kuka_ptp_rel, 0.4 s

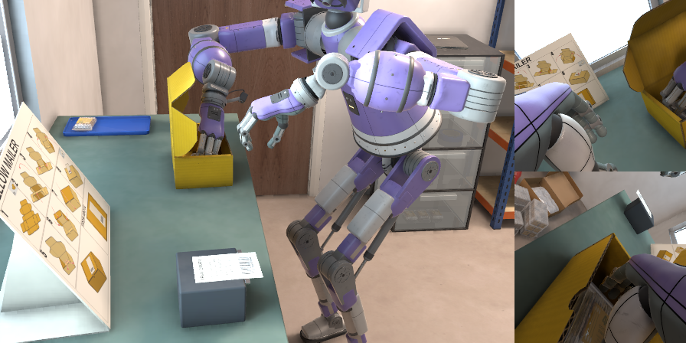R joints 111 32 -91 112 54 -54 9, 507 35 860, 33 -9 -94, 27 96 0, 89, tips 14 -5 124, 21 100 125, 4 99 125, -13 97 122. L joints 71 91 -31 127 89 -49 22, 465 268 994, 11 -22 -97, -93 32 -17, 35, tips 15 -22 124, 21 -71 125, 4 -72 125, -13 -72 122. Torso joints 355. Base. Camera 989 1301 1480, -40 -80 -44, -90 44 2

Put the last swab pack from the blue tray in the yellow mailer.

R: PTP_REL {A1 2.56, A2 0.18, A3 -0.28, A4 1.16, A5 1.84, A6 -0.65, A7 0.88}
R: GRIP(86.5)
R: SET_index({index_x 0.0, index_y -2.3, index_z 0.0})
R: SET_middle({middle_x -0.3, middle_y -2.1, middle_z 0.1})
L: PTP_REL {A1 0.08, A2 0.15, A3 0.07, A4 0.06, A5 0.17, A6 0.01, A7 -0.02}
L: GRIP(34.7)
